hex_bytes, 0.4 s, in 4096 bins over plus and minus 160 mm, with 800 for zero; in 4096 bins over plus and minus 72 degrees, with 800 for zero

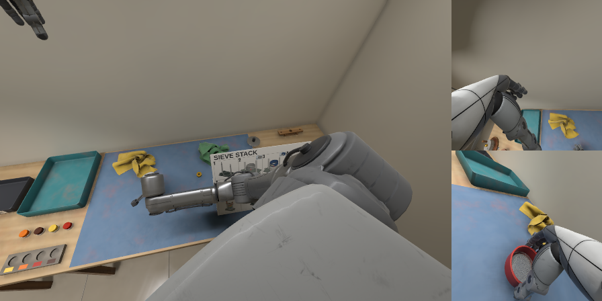R -344 755 350, 0 100 0, -66 0 75, 78, tips 10 0 134, 25 95 135, 6 95 135, -11 95 131. L -393 113 427, 0 100 0, 69 0 -73, 104, tips 9 10 133, 25 -112 135, 6 -113 135, -11 -113 131. Base. Head -43 52. Camera 783, 0 79 62, 100 0 0

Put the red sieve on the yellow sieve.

8008008008008008006C580B92C7F47F774B7F97FD7AE7F28007D5800800800800800800800000800800800800800800800800800800800800800800800800800
